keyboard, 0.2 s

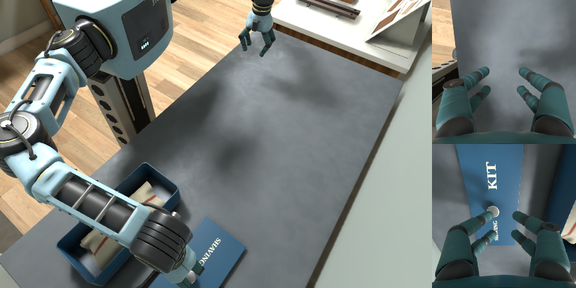R -77 617 98, 0 100 1, -79 -1 61, 30, tips 19 -25 130, 19 21 130, -19 21 130, -19 -22 130. L 147 586 810, 0 100 0, 89 0 -46, 47, tips 18 32 131, 19 -31 131, -19 -32 131, -19 32 131. Base. Camera 718, 1 83 56, 100 -1 0

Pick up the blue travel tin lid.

R> d13 f19 s10 x7 thumb 0 1 0 middle 0 -1 0 ring 0 2 0
